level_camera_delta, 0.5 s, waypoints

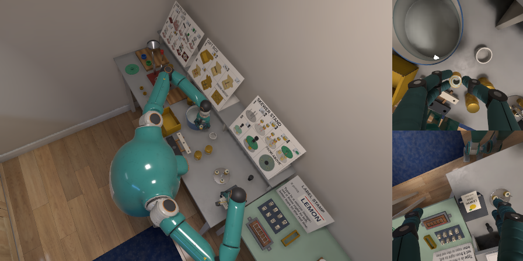R 257 1248 256, 1 100 0, -21 0 98, 126, tips 0 -75 146, 12 74 147, -12 74 147. L 139 1365 801, 0 100 0, 87 0 -49, 17, tips 0 16 145, 12 -17 147, -12 -19 147. Base. Camera 2280, 6 87 49, 100 -7 0

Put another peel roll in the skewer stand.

R500500500500500500500 L581500310500489500485t500496499i500503499m500503499 B500500500
